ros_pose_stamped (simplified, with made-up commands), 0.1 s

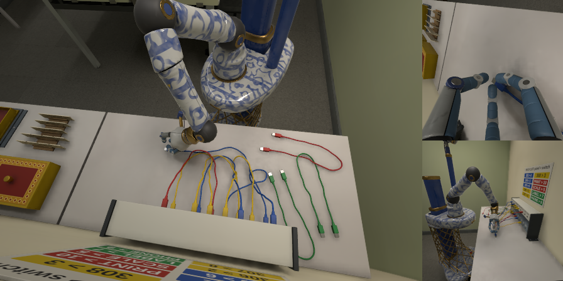R 475 -33 847, 22 -66 -72, -22 68 -70, 15, tips 0 -17 145, 13 7 145, -13 7 145. Base. Camera 629 330 1566, -32 -28 -90, -56 83 -5
pose: {position: {x: 0.4750, y: -0.0329, z: 0.8473}, orientation: {x: -0.148, y: 0.915, z: -0.370, w: 0.063}}
gripper: {position: 0.0150}
thumb: {thumb_x: 0.0000, thumb_y: -0.0167, thumb_z: 0.1454}
index: {index_x: 0.0128, index_y: 0.0072, index_z: 0.1447}
middle: {middle_x: -0.0131, middle_y: 0.0073, middle_z: 0.1449}
base: {forward: 0.0000, left: 0.0000, turn_left: 0.000}

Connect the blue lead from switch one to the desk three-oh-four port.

pose: {position: {x: 0.4751, y: -0.0322, z: 0.8466}, orientation: {x: -0.151, y: 0.913, z: -0.374, w: 0.062}}
gripper: {position: 0.0247}
thumb: {thumb_x: 0.0000, thumb_y: -0.0210, thumb_z: 0.1468}
index: {index_x: 0.0173, index_y: 0.0100, index_z: 0.1469}
middle: {middle_x: -0.0175, middle_y: 0.0101, middle_z: 0.1471}
base: {forward: 0.0001, left: 0.0001, turn_left: 0.000}
